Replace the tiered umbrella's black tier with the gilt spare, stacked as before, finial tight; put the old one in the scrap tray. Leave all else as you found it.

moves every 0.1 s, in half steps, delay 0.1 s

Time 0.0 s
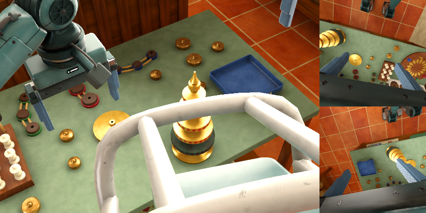C550 R566604388499600500413499450110e608581335 L464620350500600500413500450110e417597299

hold
B500499500
B500497502
B499494504
B499491506
B499488507
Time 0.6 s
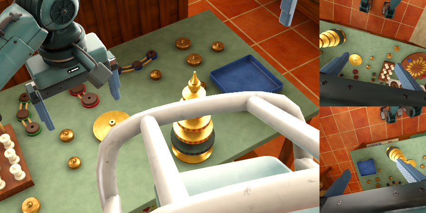C550 R566604389499600500413499450110e609581336 L464620350500600500413500450110e418597299

B499485509
B498482511
B498480513
B498477515
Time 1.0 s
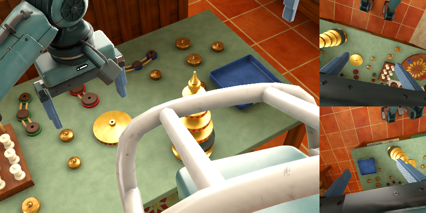C550 R568604392499600500415499448110e612581341 L467620351500600500415500448110e422597299

B498475517
B498472518
B498470519
B498468520
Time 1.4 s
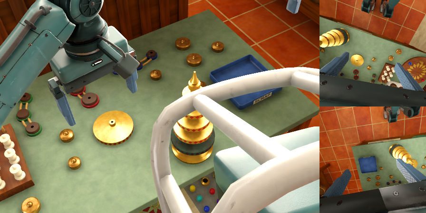C550 R571604399499600500417499444110e618581349 L472620353500600500417500444110e430597299

B497466522
B497464523
B497463523
B497462524
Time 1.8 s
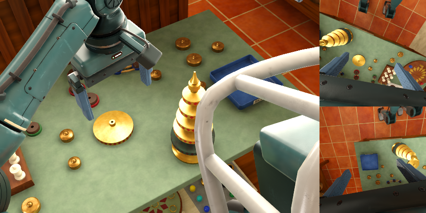C550 R575604409499600500421499439110e625581362 L479620357500600500421500439110e441597300

B497461525
B497460526
B498459526
B497459526
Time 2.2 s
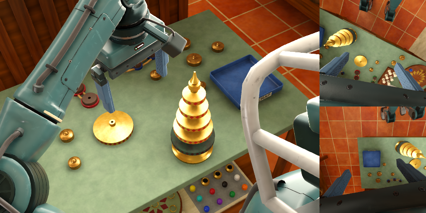C550 R579604420499600500426499433110e632581377 L487620361500600500426500433110e453597301

B497459526
B497458526
B497458526
B497459526
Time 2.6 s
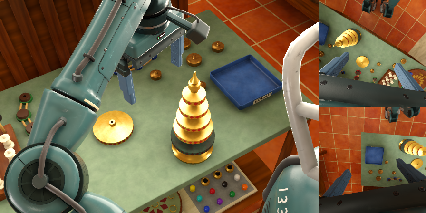C550 R582604432499600500431499428110e638581393 L495620366500600500431500428110e465597304

B497461526
B497462525
B497462524
B498463523
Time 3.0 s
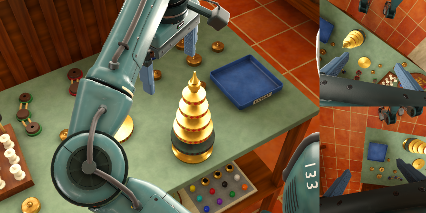C550 R584604444500600499437499423110e643581409 L502620372500600500437500423110e477597308

B498465522
B498467521
B497469520
B497471519
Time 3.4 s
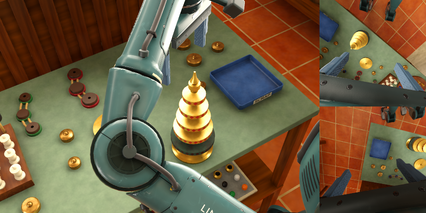C550 R585604455500600499442499419110e646581424 L508620377500600500442500419110e487597312

B498473517
B498475516
B498478514
B498481512
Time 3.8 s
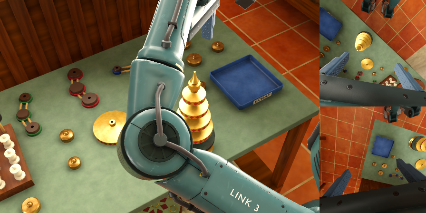C550 R586604463500600499446499416110e648581435 L513620382500600500446500416110e495597315

B499484510
B499486509
B499489507
B499492505
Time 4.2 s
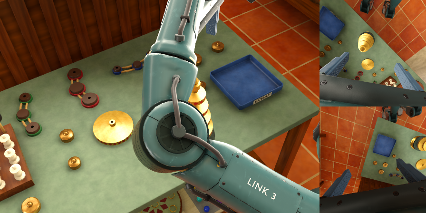C550 R586604468500600499449499414110e649581442 L515620385500600500449500414110e500597318

B500496503
hold
hold
hold
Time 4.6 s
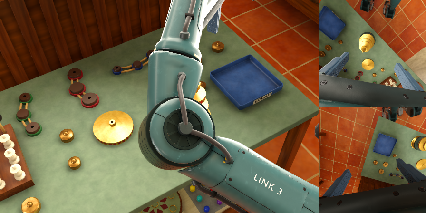C550 R586604470500600499450499414110e649581445 L516620386500600500450500414110e501597318

hold
hold
hold
hold
R501502502498504501500
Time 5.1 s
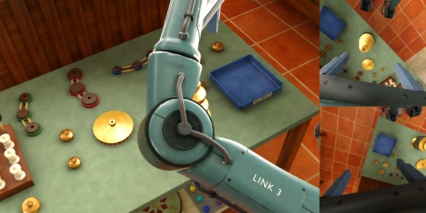C550 R586604469500600499450499414110e649581444 L516620385500600500450500414110e501597318

R507508507496510505500
R514518513494520509500
R519528516491530511500
R520538518486540515500e537540511
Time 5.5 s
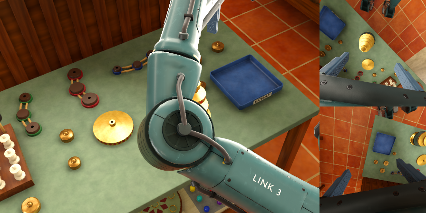C550 R588607471495600497441494419110e652583445 L516620385500600500450500414110e501597318

R516548520479548519500e544552514
R511558516473552521500e544566518
R501568512467556518500
R485576503461556517500
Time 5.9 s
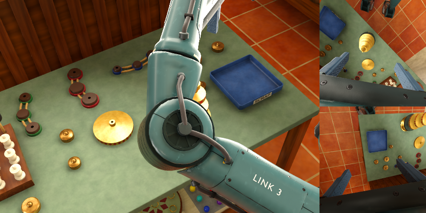C550 R590616475481597487422477442110e660594448 L516620385500600500450500414110e501597318

R466578490454556515500
R447576476449552514500
R428570460445548509500e486602529
R411560442442540504500e467600530
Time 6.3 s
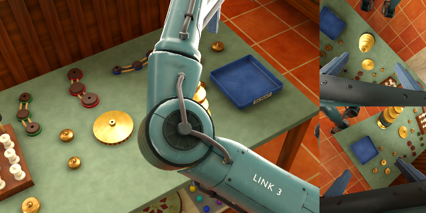C550 R582634472459584466411454494110e664614454 L516620386500600500450500414110e501597318

R399548424441532499500e450594530 Le500500500
R392532412442526494500e436584527
R392518400446518489500e422568525
R397514397451512485500e414556520
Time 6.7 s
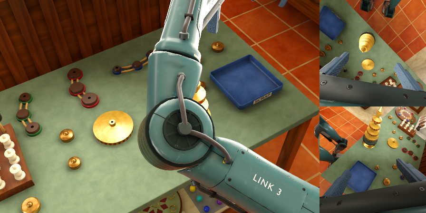C550 R561643456450566444413462532110e654634460 L516620386500600500450500414110e501597318

R406514402459506482500e415544515
R417518412465504481500e416536509
R429522425471502479500e427528504
R439526440477502482500e437522500
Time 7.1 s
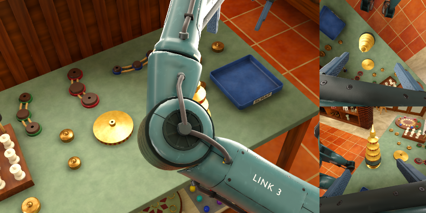C550 R541646437456554428411484543110e636644464 L516620386500600500450500414110e501597318

R452526455484502484500e450516498
R464522466489502488500e464510498
R477514477493500493500
R489506488
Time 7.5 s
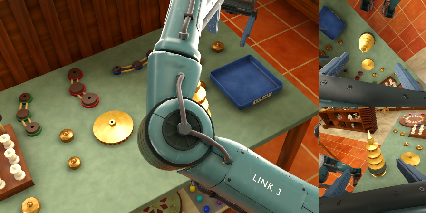C550 R532651428461550423411499545110e625648464 L516620386500600500450500414110e501597318

hold
hold
hold
hold
L500512507500506500460e502496499
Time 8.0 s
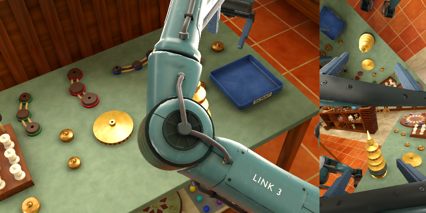C550 R531651427461550422410500544110e623648464 L516620386500600500450500414110e501597318

L499526516500516500460e504494502
L497544524500524500460e505494504
L497554531500530500460e507494507
L497560534500534500466e506500513
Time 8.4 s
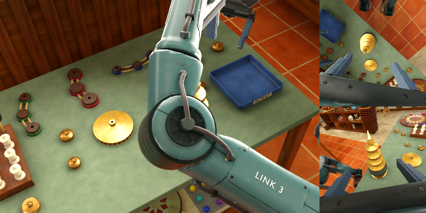C550 R531652427461550422410500544110e623649464 L516625388500600500441500419091e502596319

L497562531500536500500e501516519
L499566523500534500500e493530517
L499562516500532500500e490532510
L500550507500526500500
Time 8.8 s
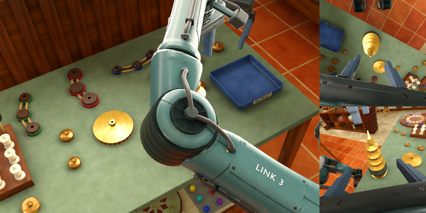C550 R531651427461550422410500544110e623649464 L515638395500600500423500436057e502598322

L499536503500526500500
L500518500500554500500
L500506500502590499500
L500500500502610499500e496514501
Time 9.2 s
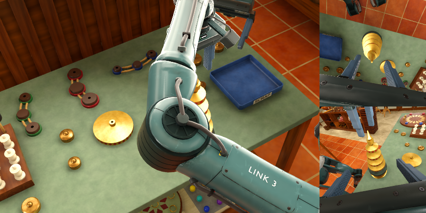C550 R531651427461550422410500544110e623649464 L515646396500600500409500459057e500604323

L500500500500614500500
L500498500500614500500
L500498500500614500500
L500500500500614500500e498510504
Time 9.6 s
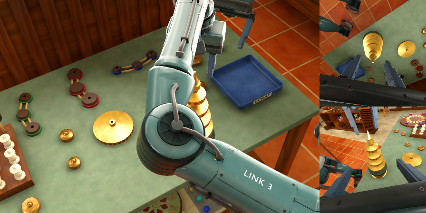C550 R531651427461550422410500544110e623649464 L515646396500600500407500537057e499607323

L500500500500614500500
L500500500500614500500
L500502500500614500500e499504503
L500500500500614500500e503486498
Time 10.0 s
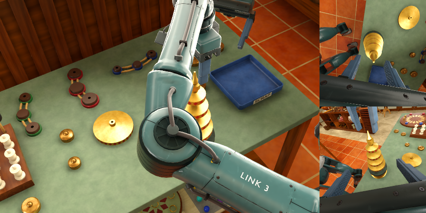C550 R531651427461550422410500544110e623648464 L515646396500600500463500593057e499610324

L500500500500614500500
L500498500500614500500e500502500
L501500502502614499500
L500500500502614499500e499494496
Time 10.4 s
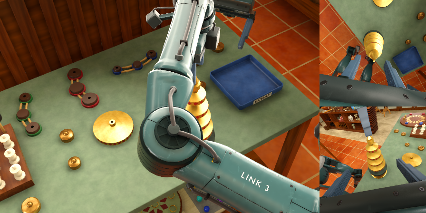C550 R531652427461550422410500544110e623649464 L515646396500600500534500594057e499609324

L500502500500614500500e502488496
L500498500500614500500
L500500500500606500500
L500500500500568500500
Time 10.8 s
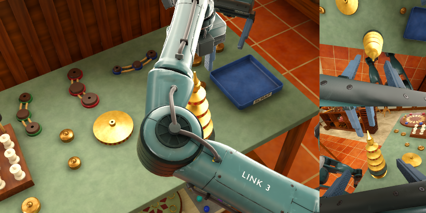C550 R531652427461550422410500544110e623649464 L515646396500600500596500530057e499609324

L500500500500526500500
L500500500500504500500
hold
L500504500500500500484
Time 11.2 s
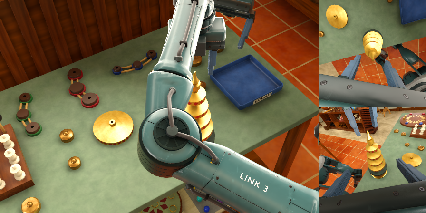C550 R531651427461550422410500544110e623649464 L515646396500600500600500499057e499610324

L501516502e499500498
L499532503
L499542503
L499548503
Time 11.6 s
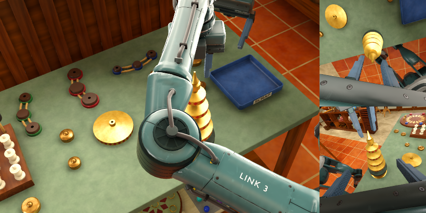C550 R531651427461550422410500544110e623649464 L515649396500600500600500499041e499611324

L499544503
L499536503
L501520502
hold
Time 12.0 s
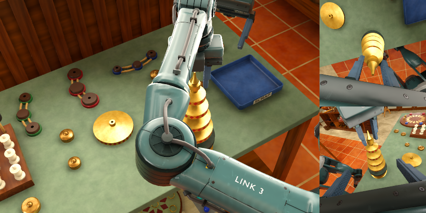C550 R531651427461550422410500544110e623649464 L515658397500600500600500499041e497616324

hold
hold
L499500498500500500460
hold
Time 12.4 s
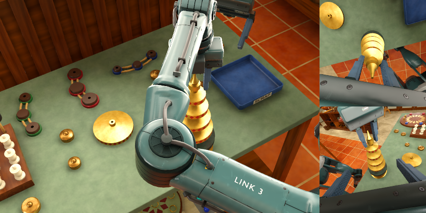C550 R531651427461550422410500544110e623649464 L515659397500600500600500499039e497616324

L500500500
hold
L500500500500492500500
L500502500500476500500
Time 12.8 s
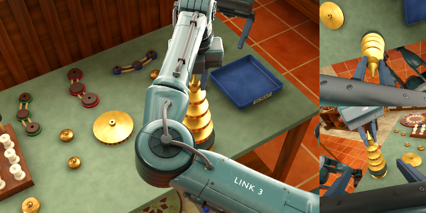C550 R531651427461550422410500544110e623649464 L515659397500600500600500500027e497616324

L500502500500456500500
L500502500500438500500e501492497
L500502500500420500500
L500500500500404500500
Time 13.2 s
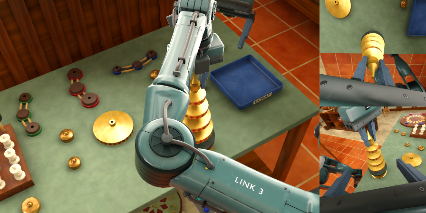C550 R531651427461550422410500544110e623649464 L515659397500600500596500527027e497616324

L500500500500396500500e502488499
L500500500500392500500
L500500500500392500500
L500500500500392500500e503486501
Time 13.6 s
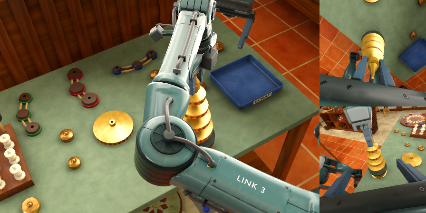C550 R531651427461550422410500544110e623649464 L515659397500600500545500589027e498614324

L500500500498392501500
L500500500498392501500
L500500500500392500500
L500500500500392500500e503484498
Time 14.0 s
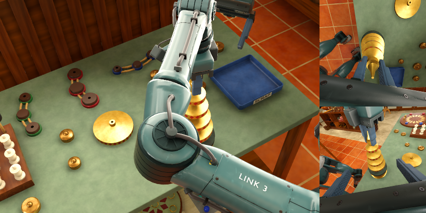C550 R531651427461550422410500544110e623649464 L515659397500600500480500598027e498612323

L500500500500392500500
L500500500500392500500
L500498500500392500500e505484504
L500498500500392500500
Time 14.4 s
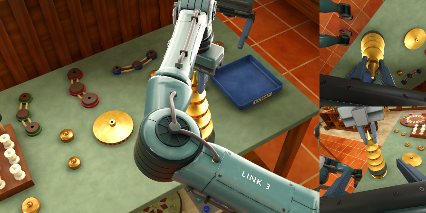C550 R531651427461550422410500544110e623649464 L515659397500600501412500547027e498609323

L500498500499392498500
L500498500499392498500e506482501
L500498500500392500500
L500498500500392500500
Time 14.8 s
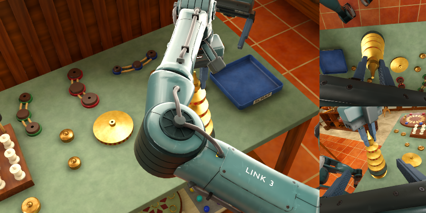C550 R531651427461550422410500544110e623648464 L515659397500600500404500472027e499606323

L500498500500392500500e508480502
L498498501500392500500
L498498501500392500500
L498498501500392500500e510478500
